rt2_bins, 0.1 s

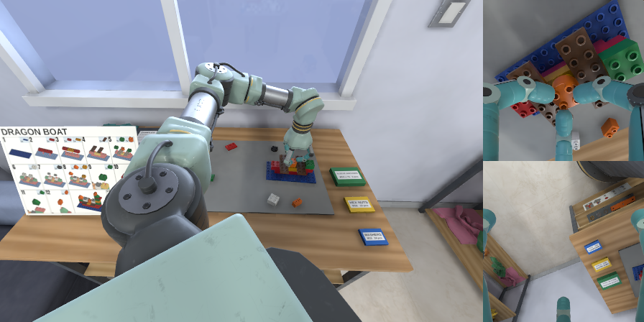R 425 -153 383, 0 0 -100, 0 100 0, 142, tips 0 -82 147, 71 41 147, -71 41 147. L 495 415 77, -1 -1 -100, 79 -61 0, 23, tips 0 20 132, 17 -9 132, -17 -9 131. Base. Head 59 46. Camera 66 70 611, 35 60 -72, 86 -51 0

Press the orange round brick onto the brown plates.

0 128 128 128 128 128 128 0 128 128 128 128 128 128 128 128 128 128 128 126 128 128 128 242 128 128 128 127 129 127 129 129 128 128 128 128 128 128
